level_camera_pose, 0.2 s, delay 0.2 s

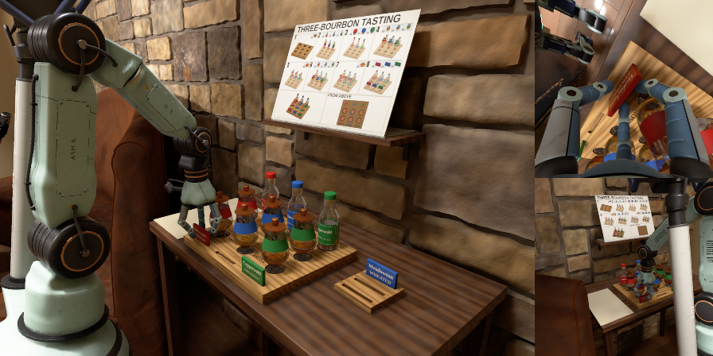R -183 429 924, 2 100 4, 77 -4 63, 34, tips 0 -26 146, 21 13 146, -21 12 146. Base. Camera 486, 0 29 96, 100 1 0
R454607481502600504577496563034t500500500i500500500m500500500 B500500500

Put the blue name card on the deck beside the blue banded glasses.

R454600480500600502576499565034t500501500
